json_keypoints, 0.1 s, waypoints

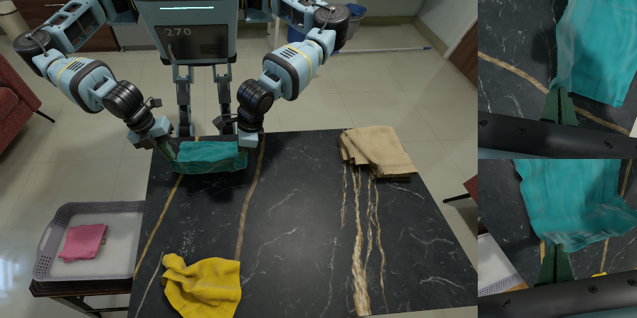R 588 -65 869, 14 35 -92, 3 93 36, 2. L 602 146 860, 17 -16 -97, -98 5 -18, 2. Base. Camera 1043 102 1471, -58 5 -81, 7 100 1
{"right": {"points": [571.0, -107.7, 980.2, 587.9, -75.3, 865.4, 588.6, -55.1, 873.2]}, "left": {"points": [582.6, 165.6, 976.3, 591.7, 146.4, 857.7, 613.2, 145.3, 861.6]}, "base": [0.0, 0.0, 0.000]}

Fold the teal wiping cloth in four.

{"right": {"points": [535.5, -101.6, 972.7, 563.3, -68.3, 860.3, 564.0, -48.7, 868.3]}, "left": {"points": [557.8, 171.9, 970.3, 573.1, 152.7, 852.5, 592.6, 151.6, 856.9]}, "base": [0.2, -0.1, 0.000]}
